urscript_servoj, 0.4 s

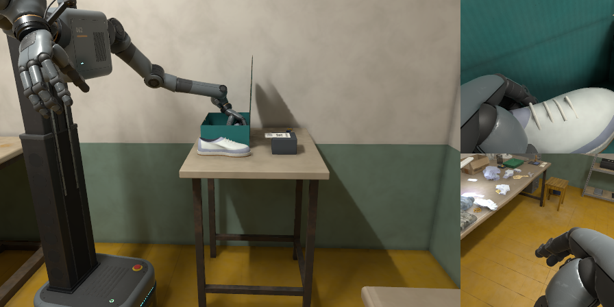R joints 55 125 -75 91 -81 39 -105, 485 -630 1214, 45 21 -87, 25 -96 -10, 96, tips 17 -13 122, 29 106 123, 6 107 125, -18 107 121. L joints 16 40 8 50 73 -52 -26, 555 531 832, 5 -38 -93, -99 -14 1, 52, tips 17 -13 124, 27 -83 125, 6 -79 125, -15 -76 121. Torso joints 792. Base. Camera 941 -1246 1318, -22 93 -31, 97 23 -1
servoj([0.9576, 2.1883, -1.3115, 1.5921, -1.4081, 0.6805, -1.8307]) # right
rq_move(0) # right
set_thumb([0.017, -0.013, 0.122]) # right
set_index([0.029, 0.106, 0.123]) # right
set_middle([0.006, 0.107, 0.125]) # right
set_ring([-0.018, 0.107, 0.121]) # right
servoj([0.2868, 0.6920, 0.1395, 0.8726, 1.2656, -0.9033, -0.4489]) # left
rq_move(118) # left
set_thumb([0.017, -0.013, 0.124]) # left
set_index([0.027, -0.083, 0.125]) # left
set_middle([0.006, -0.079, 0.125]) # left
set_ring([-0.015, -0.076, 0.121]) # left
set_torso([0.792])
set_base([0.000, 0.000, 0.0000])

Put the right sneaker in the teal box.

set_index([0.029, 0.106, 0.124]) # right
servoj([0.2882, 0.6913, 0.1405, 0.8695, 1.2676, -0.9010, -0.4534]) # left
rq_move(111) # left
set_thumb([0.017, -0.012, 0.124]) # left
set_index([0.027, -0.084, 0.125]) # left
set_middle([0.006, -0.080, 0.125]) # left
set_ring([-0.015, -0.078, 0.121]) # left
set_base([0.000, 0.000, 0.0001])
